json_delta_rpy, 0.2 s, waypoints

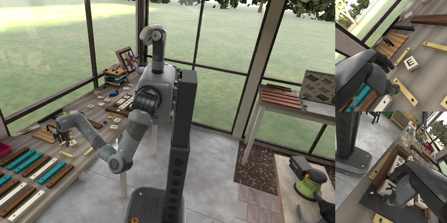R 245 -613 881, -3 2 -100, 30 96 0, 35, tips 17 19 124, 26 71 125, 6 70 125, -14 43 56. L 551 121 935, 0 0 -100, -81 59 0, 45, tips 17 -16 124, 26 -77 125, 6 -78 125, -13 -40 67. Base. Camera -53 1026 1744, 3 -86 -51, -99 -8 8

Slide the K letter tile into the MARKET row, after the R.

{"right": {"position": {"x": 6.7, "y": 25.7, "z": -1.2}, "rotation": {"roll": 0.2, "pitch": 0.0, "yaw": 0.0}, "grip": 0.38, "thumb": {"thumb_x": 0.1, "thumb_y": -0.5, "thumb_z": 0.0}, "index": {"index_x": 0.0, "index_y": 0.8, "index_z": 0.2}, "middle": {"middle_x": 0.0, "middle_y": 0.9, "middle_z": 0.0}, "ring": {"ring_x": 0.1, "ring_y": 0.1, "ring_z": 0.0}}, "left": {"position": {"x": 0.1, "y": -0.1, "z": -0.2}, "grip": 0.47, "thumb": {"thumb_x": -0.1, "thumb_y": 0.6, "thumb_z": 0.0}, "index": {"index_x": -0.1, "index_y": -0.1, "index_z": 0.0}, "middle": {"middle_x": 0.0, "middle_y": 0.6, "middle_z": -0.1}, "ring": {"ring_x": 0.0, "ring_y": 0.0, "ring_z": 0.1}}}
